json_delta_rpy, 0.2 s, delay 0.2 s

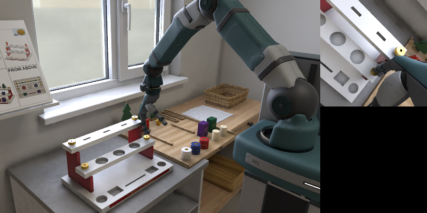R 22 -493 973, -1 60 -80, 2 -80 -60, 96, tips 15 -12 123, 23 106 124, 6 107 125. Base. Camera 763 197 1439, -70 -63 -35, -68 73 3

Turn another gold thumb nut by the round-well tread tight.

{"arm": {"position": {"x": -14.5, "y": -12.3, "z": -0.7}, "rotation": {"roll": -0.1, "pitch": 0.2, "yaw": 24.9}}}
